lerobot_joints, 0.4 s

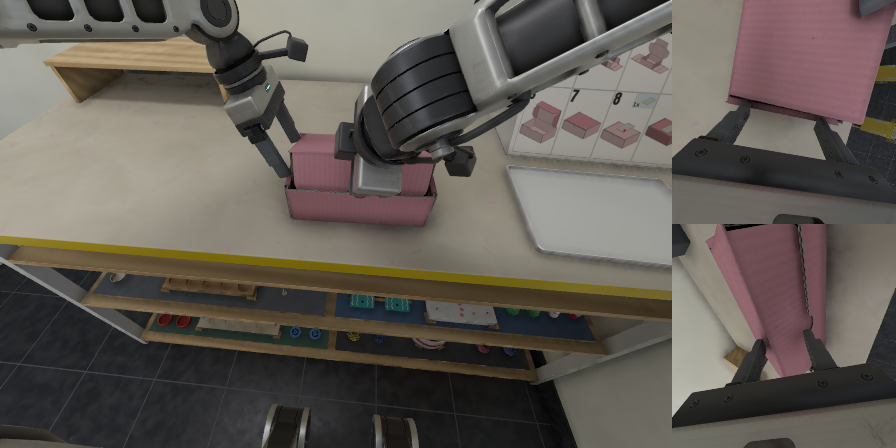R joints 132 12 -126 121 -112 47 25, 443 5 122, 61 21 -77, -78 -1 -62, 53. L joints 109 36 -113 84 122 -66 -51, 510 125 90, 1 -36 -93, -100 -1 0, 90. Torso joints 355. Base. Head 5 50. Camera 116 7 373, 64 6 -76, 9 -100 0
{"right_j1.pos": 132.2, "right_j2.pos": 12.5, "right_j3.pos": -125.7, "right_j4.pos": 120.6, "right_j5.pos": -112.1, "right_j6.pos": 47.3, "right_j7.pos": 24.7, "right_grip.pos": 49, "left_j1.pos": 108.5, "left_j2.pos": 35.9, "left_j3.pos": -113.4, "left_j4.pos": 84.4, "left_j5.pos": 122.5, "left_j6.pos": -65.6, "left_j7.pos": -50.5, "left_grip.pos": 82, "t1.pos": 354.7, "forward.pos": 0.0, "left.pos": 0.0, "turn_left.pos": 0.0, "pan.pos": 5.0, "tilt.pos": 50.0}

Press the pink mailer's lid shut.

{"right_j1.pos": 128.2, "right_j2.pos": 15.1, "right_j3.pos": -122.6, "right_j4.pos": 110.7, "right_j5.pos": -83.1, "right_j6.pos": 46.5, "right_j7.pos": -1.6, "right_grip.pos": 48, "left_j1.pos": 108.1, "left_j2.pos": 35.6, "left_j3.pos": -113.9, "left_j4.pos": 84.3, "left_j5.pos": 122.0, "left_j6.pos": -65.3, "left_j7.pos": -50.4, "left_grip.pos": 82, "t1.pos": 354.2, "forward.pos": 0.1, "left.pos": 0.0, "turn_left.pos": 0.0, "pan.pos": 5.2, "tilt.pos": 49.8}
